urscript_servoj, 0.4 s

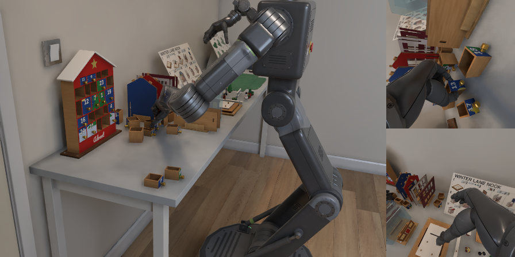R joints 3 61 34 99 90 -89 11, 382 -461 337, 0 50 -86, 100 0 0, 96, tips 15 -12 123, 21 106 124, 4 106 125, -13 107 122, -28 104 102. L joints 40 29 -72 91 29 -33 -29, 493 27 35, 61 6 -79, -10 100 0, 13, tips 15 -26 124, 16 -64 125, 7 -43 69, -10 -41 62, -21 -40 56. Torso joints 376. Base. Camera -179 1388 587, 32 -88 -35, -94 -35 3
servoj([0.0511, 1.0597, 0.5866, 1.7352, 1.5662, -1.5565, 0.1904]) # right
rq_move(0) # right
set_thumb([0.015, -0.012, 0.123]) # right
set_index([0.021, 0.106, 0.124]) # right
set_middle([0.004, 0.106, 0.125]) # right
set_ring([-0.013, 0.107, 0.122]) # right
set_little([-0.028, 0.104, 0.102]) # right
servoj([0.7033, 0.5093, -1.2553, 1.5894, 0.5129, -0.5765, -0.4988]) # left
rq_move(221) # left
set_thumb([0.015, -0.026, 0.124]) # left
set_index([0.016, -0.064, 0.125]) # left
set_middle([0.007, -0.043, 0.069]) # left
set_ring([-0.010, -0.041, 0.062]) # left
set_little([-0.021, -0.040, 0.056]) # left
set_torso([0.376])
set_base([0.000, 0.000, 0.0000])

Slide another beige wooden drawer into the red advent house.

servoj([0.0510, 1.0597, 0.5867, 1.7366, 1.5660, -1.5565, 0.1916]) # right
servoj([0.7974, 0.7366, -1.2140, 1.8263, 0.6578, -0.6430, -0.5202]) # left
rq_move(255) # left
set_thumb([0.017, -0.041, 0.120]) # left
set_index([0.017, -0.049, 0.121]) # left
set_middle([0.007, -0.043, 0.065]) # left
set_ring([-0.010, -0.041, 0.058]) # left
set_little([-0.021, -0.040, 0.053]) # left
set_base([0.000, 0.000, -0.0001])
